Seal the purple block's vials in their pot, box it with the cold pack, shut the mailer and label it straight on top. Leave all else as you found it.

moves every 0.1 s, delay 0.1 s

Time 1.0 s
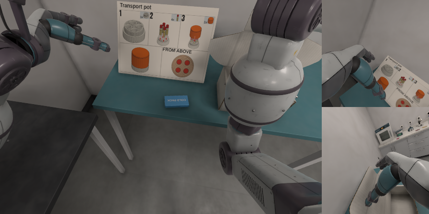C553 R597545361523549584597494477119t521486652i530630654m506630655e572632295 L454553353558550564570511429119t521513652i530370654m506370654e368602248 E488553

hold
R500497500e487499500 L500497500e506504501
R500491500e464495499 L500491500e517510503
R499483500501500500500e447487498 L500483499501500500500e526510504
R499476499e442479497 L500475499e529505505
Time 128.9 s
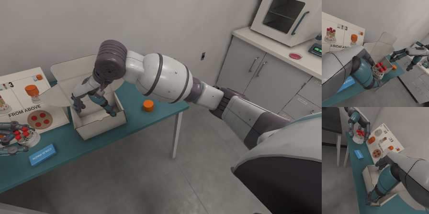C549 R440612345500600500402500520119t522488652i533630654m509627655e568608348 L390612313583550523527500404032t522478653i522407655m509444578e361593161 E470549

hold
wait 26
R508502509t500507502i500499501m500499500 L501511502
R517505519t500511502i500495501m500496500 L503524504
R529509531i500493501m500492500 L505541507500500499500
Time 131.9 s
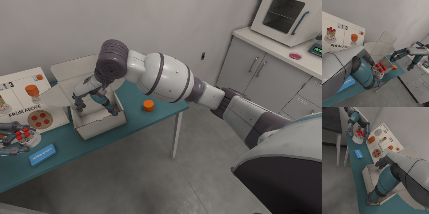C549 R443613348500600501402500520115t522492653i533627654m509628655e572607348 L390617314584550523527500404032t521478653i522407655m509444578e362596162 E470549

R537512539i500491500m500490499 L506550509500500499500
R542516545500499500500t499503500i500490500m500489500 L506555509
R542520546t499503500i500496500m500496500 L506551509500501499500
R541527544i500497500m500496500 L504539507e511520510
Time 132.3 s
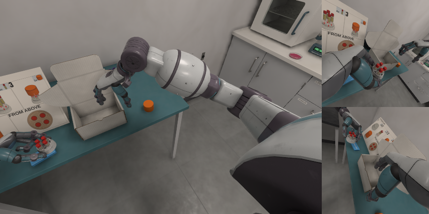C549 R456618363500600501402500519098t521498654i533616655m509617654e585605346 L392635316584549523526500404032t521478653i522407655m509444578e367605165 E470549

R539534542t500503500 L503528504
R537540540500499500500t500501500 L501514502
R534542537t500499500
R532541534
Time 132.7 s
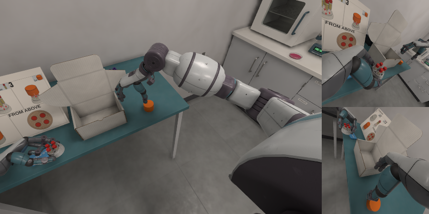C549 R471631380500600500402500518093t521501654i533614655m509615654e600602341 L393645318585548522526500403032t521478653i522407655m509444578e371612168 E470549

R528537530t500503500i500498500m500498500
R522529523t501508500i500496500m500496500
R514520515t501511501i500495501m500495500
R507510508t500498499i501502500m500501500
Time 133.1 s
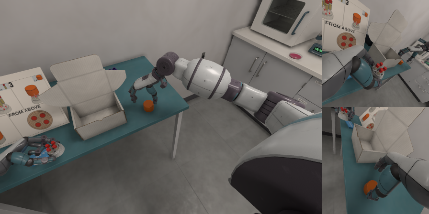C549 R482646391499600500402500518084t522507654i533611655m509611654e607603336 L393645318585549522526499403032t521478653i522407655m509444578e371612168 E470549

Rt500495499
hold
Rt500498500i500501500
Rm500501500
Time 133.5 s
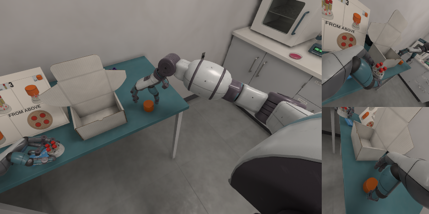C549 R483647392500600500402500518091t521502653i534614655m509614654e608603336 L393645318585549522526499403032t521478653i522407655m509444578e371612168 E470549

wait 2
R503506504t500504500i500497500m500496500
R505511507t500507500i500494500m500492500
R504515506t500510500i500491500m500490500
R502514503t500510500i500490500m500495500
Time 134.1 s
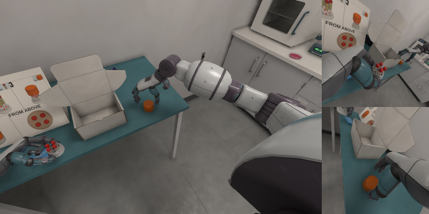C549 R484650394500600500402500518082t522507653i534610655m509608654e608603336 L393645318585549522526499403032t521478653i522407655m509444578e371612168 E470549

R500513501t500504500i500496500m500495500
R500512500t500503500i500496500
R500512500i500499500m500498500
R500511500t499500500m500499500
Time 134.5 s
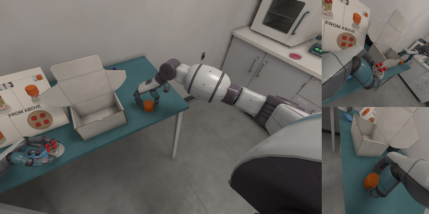C549 R484655395500600500402500518068t522513653i534602655m509602654e607605335 L393645318585549522526499403032t521478653i522407655m509444578e371612168 E470549

R500507500t500501500m500499500
Rt500505500i500497500m500497500
Rt500501500i500499500m500499500
hold
Rm500501500
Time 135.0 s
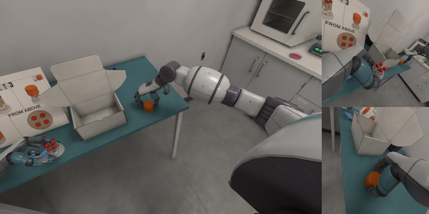C549 R484657395500600500402500518065t521515653i534601655m509601654e607606334 L393645318585549522526499403032t521478653i522407655m509444578e371612168 E470549

Rt500503500i500496500m500496500
Rt500505500i500495500m500495500
Ri500495500m500495500
Rt500504500i500495500m500495500
Rt500504500i500494500m500495500
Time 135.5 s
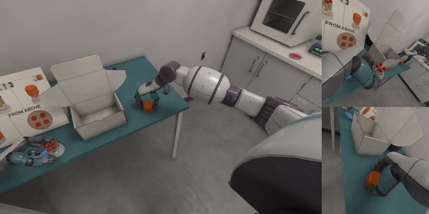C549 R484657395500600500402500518056t521519653i534596655m509596654e607606334 L393645318585549522526499403032t521478653i522407655m509444578e371612168 E470549

Rt500504500i500494500m500495500
Rt500501500i500499500m500499500
Rt501513498i499494499m500495499
Rt502526495i498488498m500490497
Rt503535491i498483496m499485495
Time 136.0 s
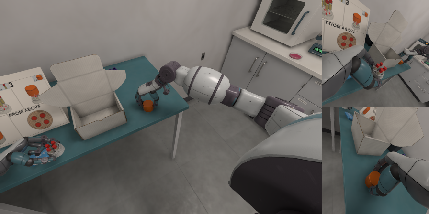C549 R484657395500600500402500518051t521520653i534592655m509592655e607606334 L393645318585549522526499403032t521478653i522407655m509444578e371612168 E470549

R500493500t503533492
R500481500t503535492i498480496m499482495
R498467496500498500500t503534491m500483495
R496460487499496500500t503535491
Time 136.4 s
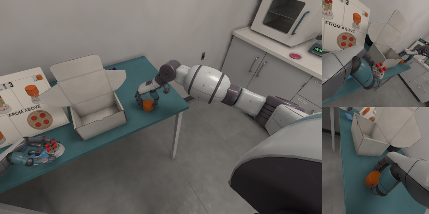C549 R484654394500600500402500518049t522523653i534592655m508591654e607605335 L393645318585549522526499403032t521478653i522407655m509444578e371612168 E470549

R491458475499494500500
R488460461500491500500
R483462451500488500500
R481463446499486500500
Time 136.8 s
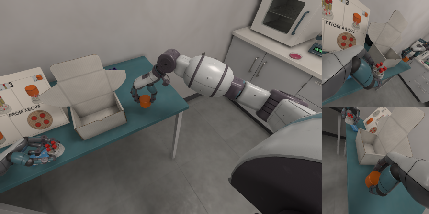C549 R481638385500600501400500510048t522522653i534592655m509591654e608601337 L393645318585548522526499403032t521478653i522407655m509444578e371612168 E470549

R477465444499485500500
R473468444499485500500
R466474444499485500500
R460480446499485500500
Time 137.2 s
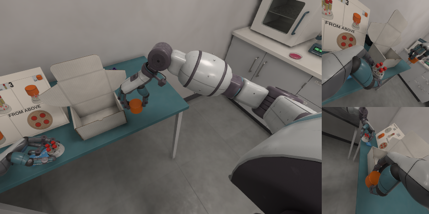C549 R473624363500600501401500490048t522522653i534591655m509591654e604600341 L393645318585548522526499403032t521478653i522407655m509444578e371612169 E470549

R455486448499485499500
R451492451499485499500
R448496453499486500500
R447499454499486500500
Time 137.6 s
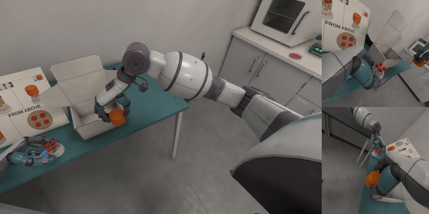C549 R456618342500600501405501470048t522522653i534591655m509591654e584604346 L393645318585549522526499403032t521478653i522407655m509444578e371612168 E470549

R445499457499486501500
R442499460499486501500
R438500469500486501500
R435500478500485500500
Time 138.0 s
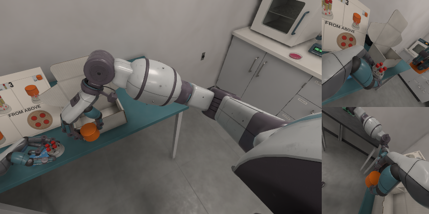C549 R434618324500600500413500451048t522522653i534591655m509591654e557608348 L393645318585549522526499403032t521478653i522407655m509444578e371612168 E470549

R434500488500486500500
R436500496500487501500
R445502501500487501500
R459506502500486501500
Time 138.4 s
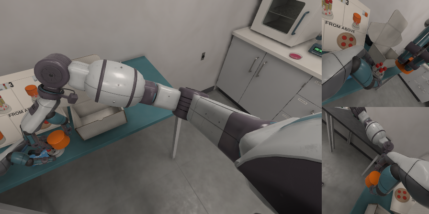C549 R407618318501600500424501435048t522522653i534591655m509591654e528605347 L393645318585548522526499403032t521478653i522407655m509444578e371612168 E470549

R475511502500486501500
R490514501500486502500
R498512501500489501500
L500499500
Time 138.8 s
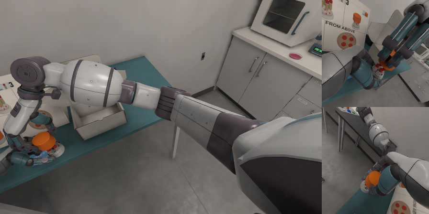C549 R395622318500600499439500421048t522522653i534591655m509591654e514602344 L393645318585549522526499403032t521478653i522407655m509444578e371612168 E470549

R501501500501499501500
hold
hold
hold
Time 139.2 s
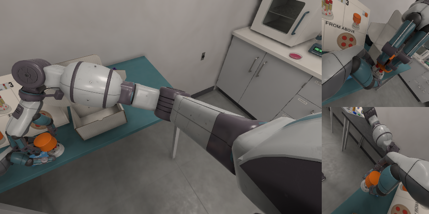C549 R395623318499600500443500418048t522522653i534591655m509591654e513602343 L393644318585549522526499403032t521478653i522407655m509444578e371612168 E470549

hold
E508500
E529501
E562501
E597502
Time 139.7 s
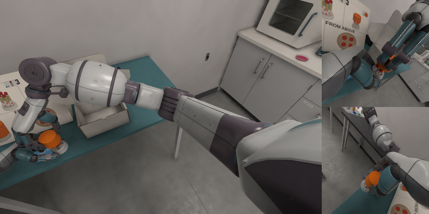C549 R400623324499600500438500421048t522522653i534591655m509591654e520602343 L398644324586549518521499402032t521478653i522407655m509444578e368612176 E473549

E626503
E643504
Rt502535491 E645504
E633504
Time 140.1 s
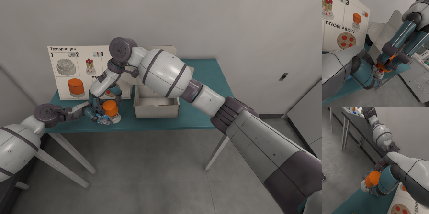C550 R457623362499600500408500461048t522522653i534591655m509591654e571602322 L455644363584549475471499404032t521478653i522407655m509444578e358611248 E502550

E608503
E572502
L500500500499500500500
R500500501499500500500
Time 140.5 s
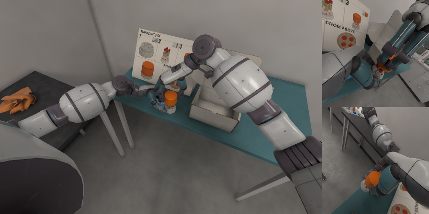C550 R518623370500600501400500503048t521522653i534591655m509591654e604602285 L516644372565549442433499425032t521478653i522407655m509444578e379611308 E527550

hold
hold
hold
hold
R500507500
